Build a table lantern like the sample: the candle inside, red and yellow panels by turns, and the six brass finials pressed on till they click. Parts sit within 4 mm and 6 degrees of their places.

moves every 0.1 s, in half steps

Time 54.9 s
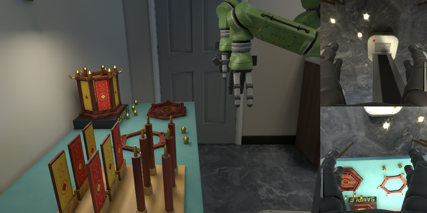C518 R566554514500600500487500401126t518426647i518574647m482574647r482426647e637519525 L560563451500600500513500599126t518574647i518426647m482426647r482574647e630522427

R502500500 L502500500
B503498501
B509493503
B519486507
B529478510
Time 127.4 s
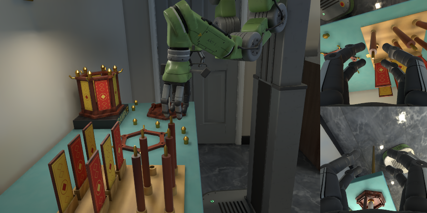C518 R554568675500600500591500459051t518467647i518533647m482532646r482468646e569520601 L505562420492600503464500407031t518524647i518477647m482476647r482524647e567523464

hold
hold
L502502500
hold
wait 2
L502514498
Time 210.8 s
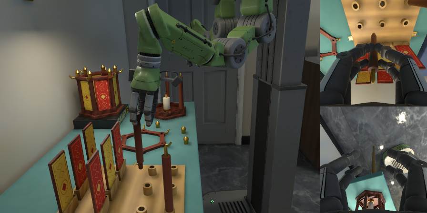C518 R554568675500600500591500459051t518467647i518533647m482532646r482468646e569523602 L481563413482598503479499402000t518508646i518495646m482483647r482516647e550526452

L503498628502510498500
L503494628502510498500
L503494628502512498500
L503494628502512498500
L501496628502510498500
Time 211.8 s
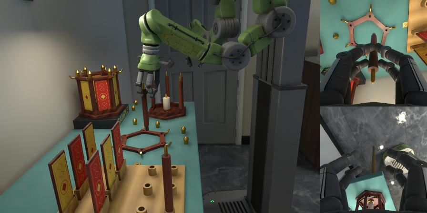C518 R554568676500600500591500459051t518467647i518533647m482532646r482468646e569523602 L482561480486599505461499408000t518508646i518495646m482483647r482516647e561531473

L501500630502510502500
L501502628504512502500
L499504626504512502500
L501506628504510502500
L501508628502510502500
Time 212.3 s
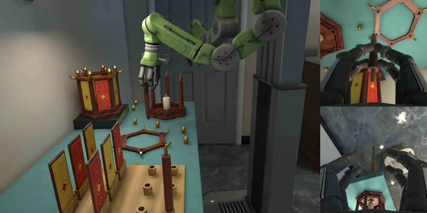C518 R554568676500600500591500459051t518467647i518533647m482532646r482468646e569523602 L482563513485599508453499412000t518508646i518495646m482483647r482516647e557533481

L501506628502510500500
L499498628504510500500
L499492626504512502500
L502488622502512502500
L502488616502510500500
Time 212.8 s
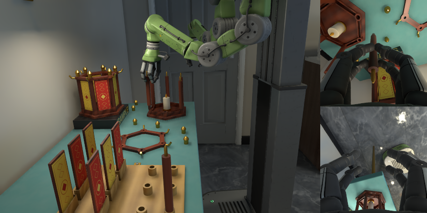C518 R554568676500600500591500459051t518467647i518533647m482532646r482468646e569523602 L482562546485599509444499417000t518508646i518495646m482483647r482516647e548531495

L501494598502508500500
L500504578504506502500
L501516548504504502500
L501522526
L499518510
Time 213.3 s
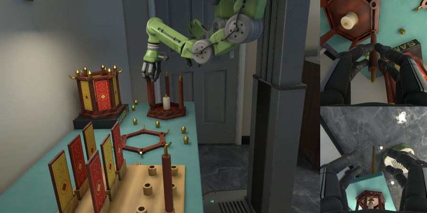C518 R554568676500600500591500459051t518467647i518533647m482532646r482468646e569523602 L482565562485598511441500419000t518508646i518495646m482483647r482516647e544529504

hold
hold
L502498498500500500500
hold
Li500503498
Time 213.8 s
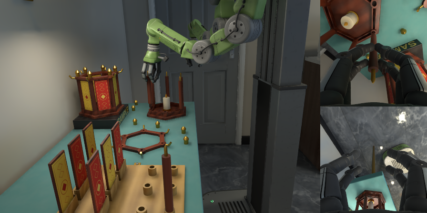C518 R554568676500600500591500459051t518467647i518533647m482532646r482468646e569523602 L481566562486598511441500419000t518508646i518495646m482483647r482516647e544529505

hold
L502498496
Li500503499
hold
hold
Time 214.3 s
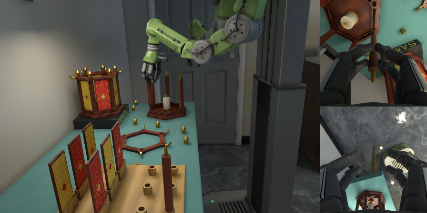C518 R554568676500600500591500459051t518467647i518533647m482532646r482468646e569523602 L481566562485598511441500419000t518508646i518495646m482483647r482516647e544529505

hold
hold
Li500504498
hold
hold
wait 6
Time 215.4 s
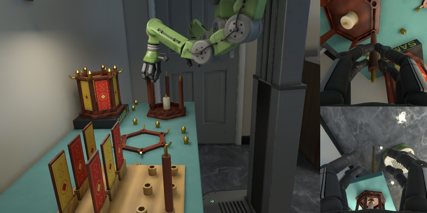C518 R554568676500600500591500459051t518467647i518533647m482532646r482468646e569523602 L481566562485598511441500419000t518508646i518495646m482483647r482516647e544529505

Li500503499
hold
hold
hold
hold
Li500504498
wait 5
Li500503499
hold
hold
hold
hold
Li500504498
hold
L502502498
L504506498
L506508498
L506506498i500504499
Li500503499
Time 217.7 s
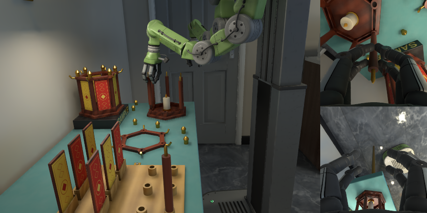C518 R554568676500600500591500459051t518467647i518533647m482532646r482468646e569523602 L482567562486598511441500419000t518508646i518495646m482483647r482516647e544530504

hold
hold
hold
hold
hold
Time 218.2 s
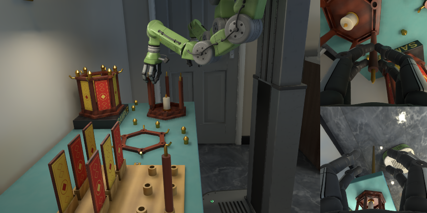C518 R554568676500600500591500459051t518467647i518533647m482532646r482468646e569523602 L482568562485598511441500419000t518508646i518495646m482483647r482516647e544530504

L502496496
Li500504498
hold
hold
hold
Li500503499
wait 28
L502502498
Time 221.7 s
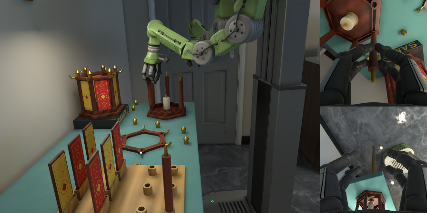C518 R554568676500600500591500459051t518467647i518533647m482532646r482468646e569523602 L482567562485598511441500419000t518508646i518495646m482483647r482516647e544530504

L502508500
L502510500
L500512498
L502514498
L502520498
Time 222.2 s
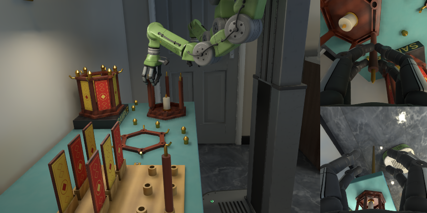C518 R554568676500600500591500459051t518467647i518533647m482532646r482468646e569523602 L482570562486598511441500419000t518508646i518495646m482483647r482516647e544531504

L502520498
L502516498
L502510498
hold
hold
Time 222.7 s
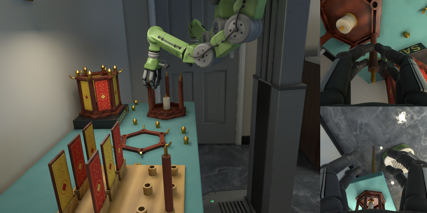C518 R554568676500600500591500459051t518467647i518533647m482532646r482468646e569523602 L482574562485598511441500419000t518508646i518495646m482483646r482516646e545532503

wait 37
Lt500500499i500501499m500503499r500497499
Lt500507501i500492501m500499500r500501500
Lt500514501i500484501m500494500r500506500
Lt500514501i500483501m500494500r500507500
L502498498m500494500
Lm500497500
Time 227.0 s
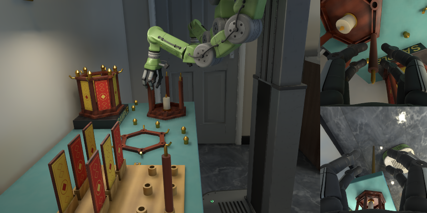C518 R554568676500600500591500459051t518467647i518533647m482532646r482468646e569523602 L482574562485598511441500419027t518522647i518479647m482478647r482523647e545532503

Lr500501500
hold
L502486498
L502470498
L502444498
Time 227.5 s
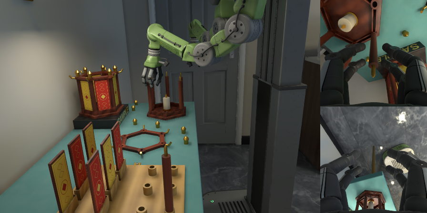C518 R554568676500600500591500459051t518467647i518533647m482532646r482468646e569523602 L482570562485598511441500419031t518523647i518477647m482476647r482524647e545531504

L502424496
L503424484500498500500
L504440466500496500500
L505466434500490498500
L507486400500484500500
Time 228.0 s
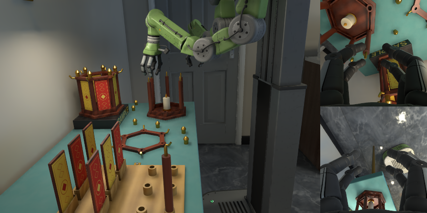C518 R554568676500600500591500459051t518467647i518533647m482532646r482468646e569523602 L482556553485598511445501416031t518523647i518477647m482476647r482524647e544527502

L509504376498480500500
L509510366498478500500
L509510366498478498500
L507506366498478498500
L505502366498478500500
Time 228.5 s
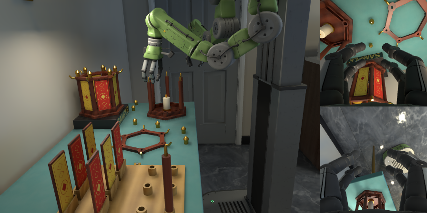C518 R554568675500600500591500459051t518467647i518533647m482532646r482468646e569523602 L484557519483598508462501408031t518523647i518477647m482476647r482524647e554532485

L505498366498478500500
L505498364498478498500
L505500364498478498500
L507504364498478500500
L507506366498478500500
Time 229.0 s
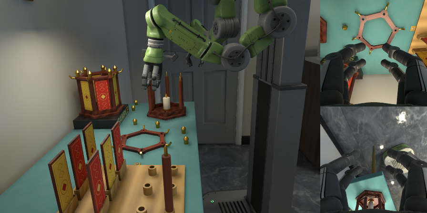C518 R554568676500600500591500459051t518467647i518533647m482532646r482468646e569523602 L485557485482598505480501402031t518523647i518477647m482476647r482524647e563532475

L509506366498478500500
L511504364498478500500
L511502364498478500500
L513500365498478500500
L515500365498478500500
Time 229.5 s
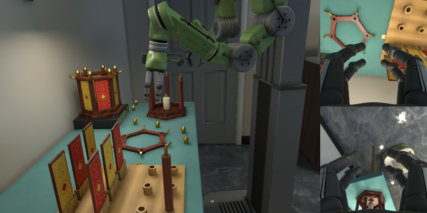C518 R554568676500600500591500459051t518467647i518533647m482532646r482468646e569523602 L488557451482598501499501400031t518523647i518477647m482476647r482524647e564532470

L515502365498478500500
L515504365498478500500
L517508365498478498500
L519508367498478498500
L521506365496478500500
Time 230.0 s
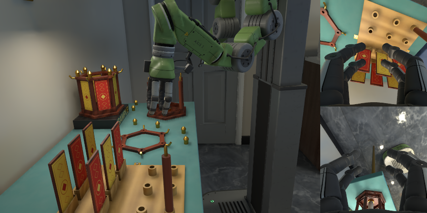C518 R554568675500600500591500459051t518467647i518533647m482532646r482468646e569523602 L492559417483598498519501402031t518523647i518477647m482476647r482524647e559531460

L523500365496478500500
L525494367498478500500
L529492367498478500500
L529496371498478500500
L526508395498482500500
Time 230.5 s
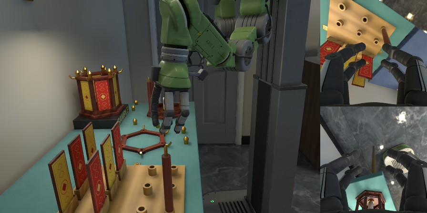C518 R554568675500600500591500459051t518467647i518533647m482532646r482468646e569523602 L498558384484599495537501407031t518523647i518477647m482476647r482524647e553527444

L520524425498488500500
L512526459498494500500
L507516482
L502506498
hold
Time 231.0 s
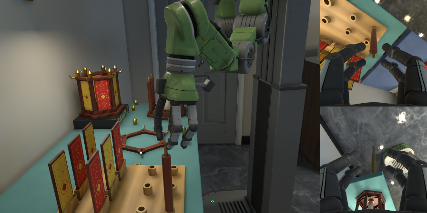C518 R554568675500600500591500459051t518467647i518533647m482532646r482468646e569523602 L500562376484599493540500408031t518523647i518477647m482476647r482524647e552528439

hold
hold
hold
hold
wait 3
L504512502
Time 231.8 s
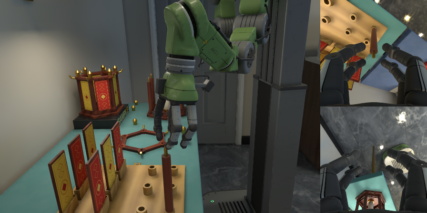C518 R554568675500600500591500459051t518467647i518533647m482532646r482468646e569523602 L500562376484598493540500408031t518523647i518477647m482476647r482524647e552528439

L504528502
L504548500500498500500
L504558500
L504552500
L504536500500500502500
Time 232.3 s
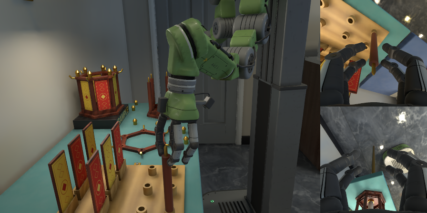C518 R554568675500600500591500459051t518467647i518533647m482532646r482468646e569523602 L500574377484599493541500409031t518523647i518477647m482476647r482524647e554533441

L504520500
hold
hold
Lt500497500i500503500m500503500r500497500
Lt500495500i500506500m500505500r500495500
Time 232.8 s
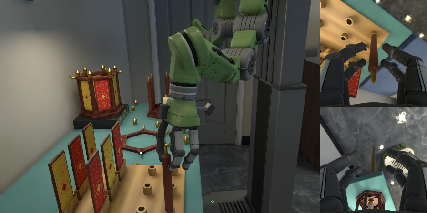C518 R554568675500600500591500459051t518467647i518533647m482532646r482468646e569523602 L500576377484598493541501409028t518522647i518478647m482477647r482523647e554534441

Lt500495500r500495500
Lt500495500i500506500m500505500r500495500
Lt500495500i500506500m500505500r500495500
Lt500495500i500506500m500505500r500495500
Lt500495500i500506500m500502500r500499500
